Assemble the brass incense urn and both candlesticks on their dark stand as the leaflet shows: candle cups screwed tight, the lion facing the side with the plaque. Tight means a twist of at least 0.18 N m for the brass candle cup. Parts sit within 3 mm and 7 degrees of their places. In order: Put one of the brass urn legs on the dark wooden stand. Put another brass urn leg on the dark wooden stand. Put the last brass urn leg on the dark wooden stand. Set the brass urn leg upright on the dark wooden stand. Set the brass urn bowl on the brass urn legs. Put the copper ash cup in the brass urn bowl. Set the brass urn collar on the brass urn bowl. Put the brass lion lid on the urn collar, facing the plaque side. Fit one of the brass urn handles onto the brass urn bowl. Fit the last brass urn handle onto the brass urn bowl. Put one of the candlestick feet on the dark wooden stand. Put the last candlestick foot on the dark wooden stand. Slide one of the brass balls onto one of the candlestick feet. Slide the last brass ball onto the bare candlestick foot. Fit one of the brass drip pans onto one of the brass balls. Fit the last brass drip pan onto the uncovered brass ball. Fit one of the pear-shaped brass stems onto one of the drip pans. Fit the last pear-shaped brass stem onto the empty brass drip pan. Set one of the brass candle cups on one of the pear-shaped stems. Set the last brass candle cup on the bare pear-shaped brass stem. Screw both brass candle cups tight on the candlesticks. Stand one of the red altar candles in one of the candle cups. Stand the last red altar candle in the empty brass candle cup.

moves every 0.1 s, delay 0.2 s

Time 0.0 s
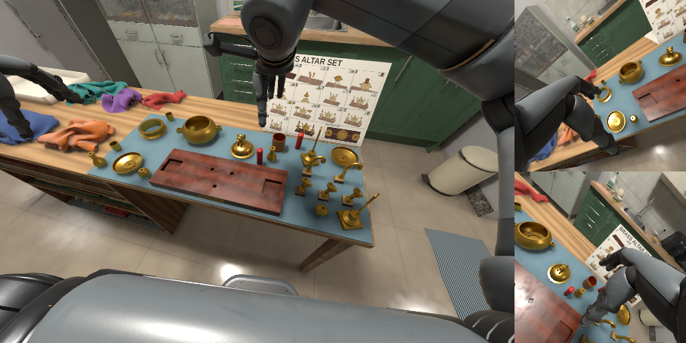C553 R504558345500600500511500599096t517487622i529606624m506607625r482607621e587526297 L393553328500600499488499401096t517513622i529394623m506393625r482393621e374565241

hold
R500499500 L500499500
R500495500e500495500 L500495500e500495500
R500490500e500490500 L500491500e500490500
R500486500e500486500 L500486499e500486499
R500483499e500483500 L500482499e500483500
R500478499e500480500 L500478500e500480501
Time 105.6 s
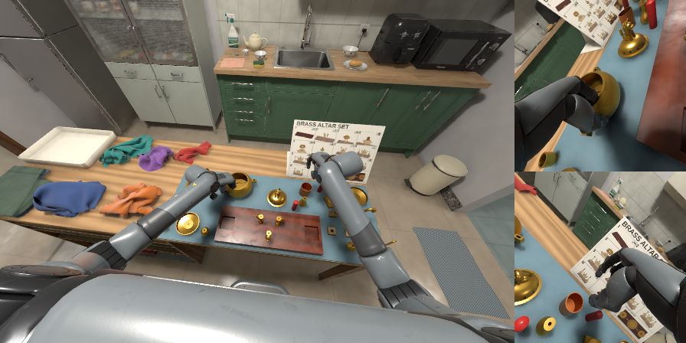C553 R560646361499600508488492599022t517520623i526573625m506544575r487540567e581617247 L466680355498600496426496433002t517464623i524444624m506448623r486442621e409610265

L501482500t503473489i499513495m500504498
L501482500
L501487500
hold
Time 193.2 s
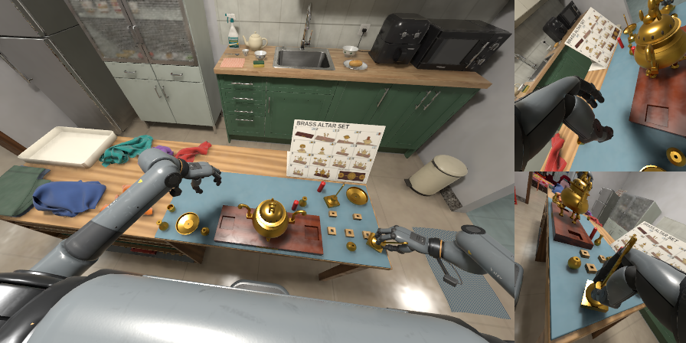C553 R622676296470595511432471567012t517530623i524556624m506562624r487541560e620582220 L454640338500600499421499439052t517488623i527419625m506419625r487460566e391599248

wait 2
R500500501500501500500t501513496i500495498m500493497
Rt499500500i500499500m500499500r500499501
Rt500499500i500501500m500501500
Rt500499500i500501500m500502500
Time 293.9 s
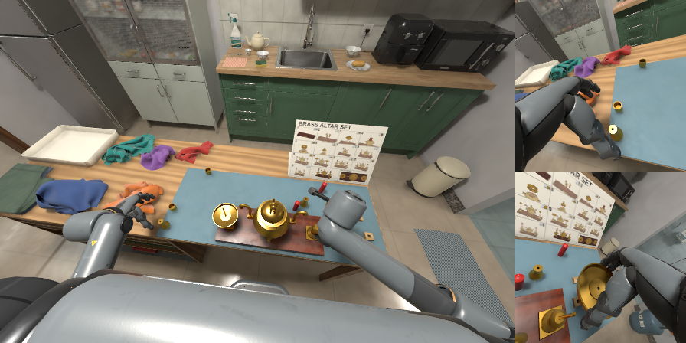C553 R570639314506600500579495561095t516485621i528596624m506596624r484590621e607602230 L398655319524597509538499407096t517517619i530390621m506388622r482389619e415606204

Ri500484501r499497500
Rt499526505i500484501r499497500
Ri500484501r499497500
Ri500484502m500483500r499497500
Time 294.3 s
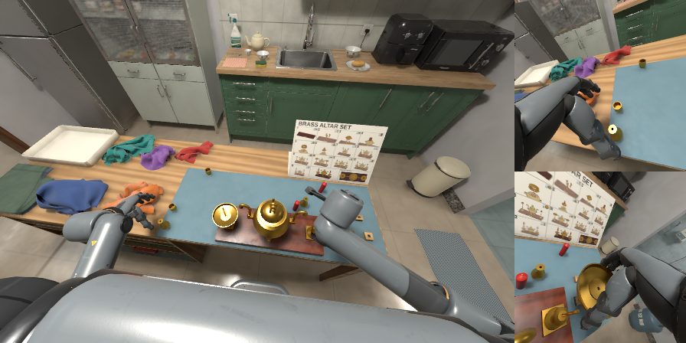C553 R570639314506600500579495562095t516485621i528596624m506596624r484590621e607602230 L398655319524597509538499407096t517517619i530390621m506388622r482389619e415606205

Ri500484502r499497500
Ri501484502r499497500
R499499500t501526505i501484501r499497500
R495499498i501484501r499497500
R490500496i501484501r499497500
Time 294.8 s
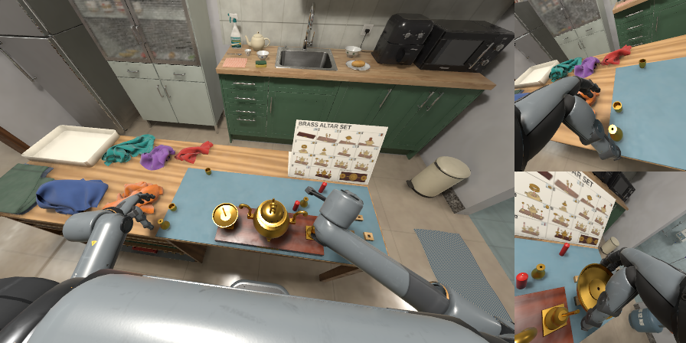C553 R570639314506600500579495562095t516484621i528595624m506596625r484590621e607602230 L398655319524597509538499407096t517517619i530390621m506388622r482389619e415606205

R484500494499501500500i501485501r499497500
R481500492i501485501r499497500
R480501492i501484501r499497500
R481501493500501500500i501484501r499497500
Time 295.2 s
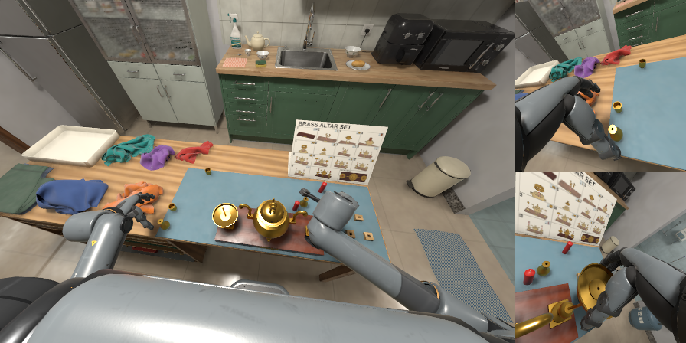C553 R564640311506600499579496561095t516484621i528596624m506596625r484590621e604605232 L398655319524597509538499407096t517517619i530390621m506388622r482389619e415606205

R487502495i501485501r499497500
R493502498i501485501r499497500
R497501499t501525505i501485501r499497501 L500500500
Ri501485501r499497501e502499503
